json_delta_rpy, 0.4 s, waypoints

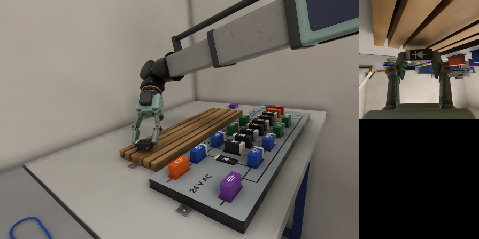R 689 77 49, -35 61 -71, -87 -50 0, 45. Base. Camera 279 398 256, 63 -72 -30, -77 -63 -9

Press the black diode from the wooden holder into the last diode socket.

{"arm": {"position": {"x": -55.7, "y": -11.9, "z": 47.1}, "rotation": {"roll": -25.3, "pitch": -1.6, "yaw": -6.0}, "grip": 0.31}, "base": {"forward": 0.0, "left": 0.1, "turn_left": 0.0}}
